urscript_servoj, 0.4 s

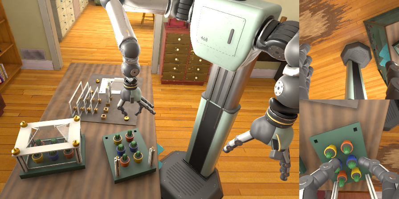R joints 100 31 -118 111 -64 0 20, 470 -139 188, 0 3 -100, -84 54 1, 32, tips 0 -26 145, 23 103 129, 0 24 147, -23 103 129. L joints 145 61 -140 116 -80 22 -110, 448 384 376, -1 0 -100, 40 -91 0, 126, tips 0 76 145, 23 -74 147, 0 -74 147, -23 -74 147. Torso joints 923. Base. Camera 931 440 847, -56 -56 -61, -74 67 6
servoj([1.7368, 0.5436, -2.0562, 1.9292, -1.1223, 0.0013, 0.3491]) # right
rq_move(190) # right
set_thumb([0.000, -0.026, 0.145]) # right
set_index([0.023, 0.103, 0.129]) # right
set_middle([0.000, 0.024, 0.147]) # right
set_ring([-0.023, 0.103, 0.129]) # right
servoj([2.5247, 1.0566, -2.4418, 2.0217, -1.3995, 0.3784, -1.9237]) # left
rq_move(0) # left
set_thumb([0.000, 0.076, 0.145]) # left
set_index([0.023, -0.074, 0.147]) # left
set_middle([0.000, -0.074, 0.147]) # left
set_ring([-0.023, -0.074, 0.147]) # left
set_torso([0.923])
set_base([0.000, 0.000, 0.0000])

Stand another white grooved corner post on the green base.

servoj([1.7824, 0.8181, -2.1228, 2.0379, -1.1378, -0.0459, 0.2430]) # right
rq_move(191) # right
set_thumb([0.000, -0.025, 0.145]) # right
set_index([0.023, 0.102, 0.129]) # right
set_middle([0.000, 0.024, 0.146]) # right
servoj([2.5202, 1.0562, -2.4427, 2.0220, -1.3954, 0.3743, -1.9225]) # left
set_torso([0.925])
set_base([0.000, 0.000, -0.0003])
